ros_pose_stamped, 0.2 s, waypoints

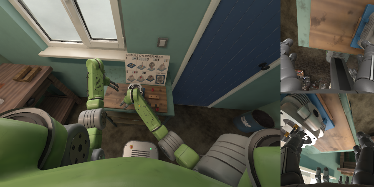R 453 138 139, 37 30 -88, -85 49 -19, 117, tips 22 -59 150, 18 74 146, -18 74 146, -18 -74 146. L 506 308 183, 3 1 -100, 16 -99 -1, 126, tips 19 83 142, 18 -82 141, -18 -82 142, -18 82 142. Base. Head 5 58. Camera 100 7 810, 53 5 -85, 9 -100 0
right_pose: {position: {x: 0.4533, y: 0.1377, z: 0.1390}, orientation: {x: -0.503, y: 0.829, z: 0.031, w: 0.243}}
right_gripper: {position: 0.1170}
right_thumb: {thumb_x: 0.0221, thumb_y: -0.0590, thumb_z: 0.1504}
right_index: {index_x: 0.0184, index_y: 0.0739, index_z: 0.1463}
right_middle: {middle_x: -0.0184, middle_y: 0.0742, middle_z: 0.1464}
right_ring: {ring_x: -0.0184, ring_y: -0.0736, ring_z: 0.1463}
left_pose: {position: {x: 0.5064, y: 0.3082, z: 0.1827}, orientation: {x: -0.997, y: -0.078, z: -0.018, w: 0.005}}
left_gripper: {position: 0.1261}
left_thumb: {thumb_x: 0.0187, thumb_y: 0.0825, thumb_z: 0.1417}
left_index: {index_x: 0.0184, index_y: -0.0824, index_z: 0.1415}
left_middle: {middle_x: -0.0184, middle_y: -0.0823, middle_z: 0.1418}
left_ring: {ring_x: -0.0184, ring_y: 0.0822, ring_z: 0.1417}
base: {forward: 0.0000, left: 0.0000, turn_left: 0.000}
head: {pan: 0.089, tilt: 1.012}

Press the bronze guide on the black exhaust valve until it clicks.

right_pose: {position: {x: 0.4544, y: 0.1395, z: 0.1385}, orientation: {x: -0.503, y: 0.829, z: 0.032, w: 0.242}}
right_gripper: {position: 0.1261}
right_thumb: {thumb_x: 0.0181, thumb_y: -0.0720, thumb_z: 0.1474}
right_middle: {middle_x: -0.0184, middle_y: 0.0741, middle_z: 0.1464}
right_ring: {ring_x: -0.0184, ring_y: -0.0736, ring_z: 0.1464}
left_pose: {position: {x: 0.5080, y: 0.3090, z: 0.1811}, orientation: {x: -0.997, y: -0.078, z: -0.017, w: 0.005}}
left_thumb: {thumb_x: 0.0183, thumb_y: 0.0816, thumb_z: 0.1423}
left_index: {index_x: 0.0184, index_y: -0.0824, index_z: 0.1419}
left_middle: {middle_x: -0.0184, middle_y: -0.0828, middle_z: 0.1410}
left_ring: {ring_x: -0.0184, ring_y: 0.0825, ring_z: 0.1417}
head: {pan: 0.090, tilt: 1.012}
